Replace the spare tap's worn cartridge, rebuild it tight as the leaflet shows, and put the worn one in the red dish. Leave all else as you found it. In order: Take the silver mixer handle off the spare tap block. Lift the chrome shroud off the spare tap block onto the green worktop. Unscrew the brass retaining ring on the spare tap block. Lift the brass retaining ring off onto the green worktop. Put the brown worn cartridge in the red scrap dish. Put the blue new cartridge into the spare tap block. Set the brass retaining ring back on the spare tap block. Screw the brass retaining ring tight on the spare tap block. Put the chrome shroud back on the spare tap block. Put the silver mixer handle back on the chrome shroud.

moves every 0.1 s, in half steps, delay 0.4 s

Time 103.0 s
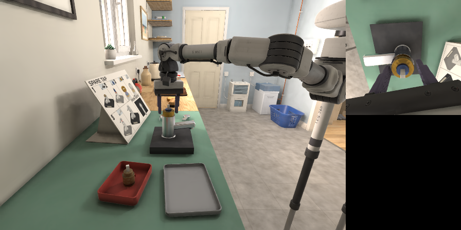C521 R498563429500600500401500483058e572503376

R500500500500500500460
R497500500499500501460
R497500500499512501490
R497500500499554501490
R497500500499598501490
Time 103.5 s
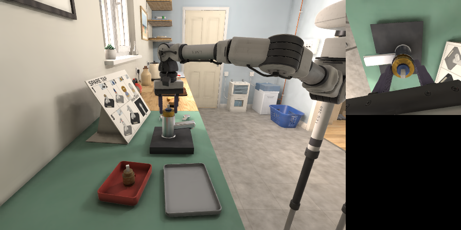C521 R498563429501600501401501483047e572503376

R497500500500618503500
R499500499500620503500
R500500500499620501500
R500500500499620501500
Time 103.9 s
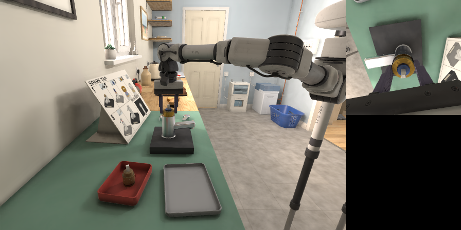C521 R498563429501600500401501510047e572505376

R500500500500620500500
R500500500500620500500
R500500500500620500500
R500500500500620500500
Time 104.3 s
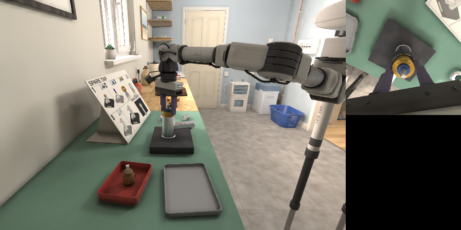C521 R498563429500600500446500584047e571508375

R500500500499620501500
R501500499499620501500
R501500499497620500500
R501500499497620500500
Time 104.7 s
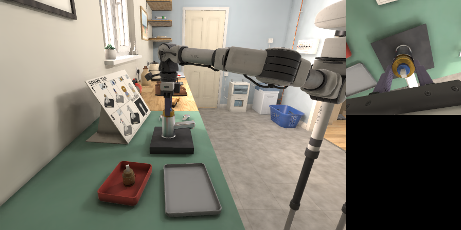C521 R498563429500600501532499595047e571512374

R501500499497620500500
R501500499497620503500
R501502499499620501500
R501500499499620501500
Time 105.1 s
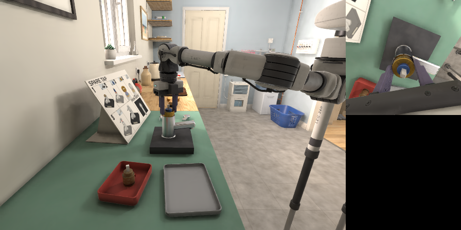C521 R498563430501600501594499534047e570514374

R500500500499620501500
R500500500499620501500
R500500500499620501500
R500500500499608501500
